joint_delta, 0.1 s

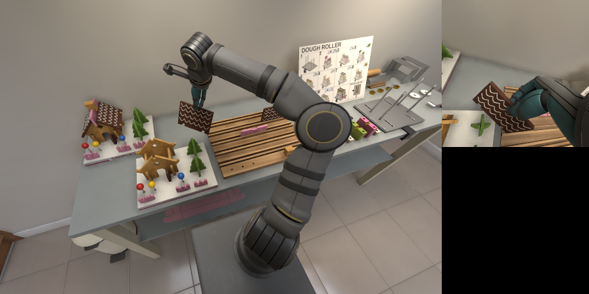R joints 56 42 98 89 -58 83 77, 496 66 1075, -16 30 -94, 80 -52 -30, 3, tips 12 32 104, 17 48 105, 4 48 105. Torso joints 503. Base. Head -18 52. Camera 11 135 1468, 59 -19 -79, -31 -95 0

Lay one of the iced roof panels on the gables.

R442478475464552544608497t501514495i500493498m500495498 B500500500
